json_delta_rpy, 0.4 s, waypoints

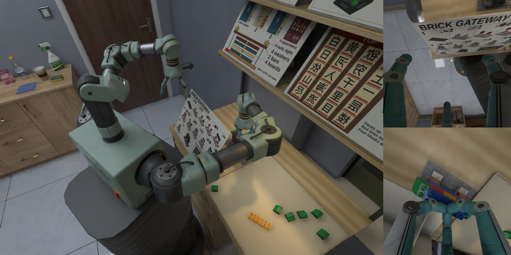R 583 -171 115, 0 0 -100, -40 -92 0, 1, tips 0 -9 132, 7 4 132, -7 4 132. L 483 182 336, 0 0 -100, 0 -100 0, 142, tips 0 82 147, 71 -41 147, -71 -41 147. Base. Camera -127 -508 944, 51 51 -70, 65 -76 -8

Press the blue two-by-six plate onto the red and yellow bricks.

{"right": {"position": {"x": -1.6, "y": 0.5, "z": -24.4}, "rotation": {"roll": 0.0, "pitch": 0.1, "yaw": 0.0}, "grip": 0.00, "thumb": {"thumb_x": 0.0, "thumb_y": 11.7, "thumb_z": -7.9}, "index": {"index_x": -14.7, "index_y": -8.7, "index_z": -11.9}, "middle": {"middle_x": 14.8, "middle_y": -8.1, "middle_z": -12.0}}, "left": {"position": {"x": -0.7, "y": 0.0, "z": 0.2}}}
